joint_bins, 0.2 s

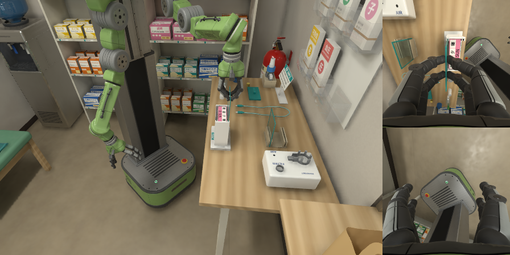R joints 74 -28 28 42 33 -63 59, 161 -272 604, 17 23 -96, -58 -76 -29, 126, tips 18 -74 147, 18 74 147, -18 74 147, -18 -74 147. L joints -17 -7 77 34 44 -129 102, 527 74 1011, 4 3 -100, -77 -63 -5, 0, tips 19 6 146, 18 -7 146, -18 -6 146, -18 7 146. Torso joints 825. Base. Camera 982 -546 1508, -56 50 -66, 69 73 -3

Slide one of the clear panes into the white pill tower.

128 128 128 128 128 128 128 255 128 128 128 128 128 128 128 128 128 128 128 128 128 129 113 131 117 146 117 0 128 128 128 128 128 128 128 128 128 128 128 128 128 128 128 128
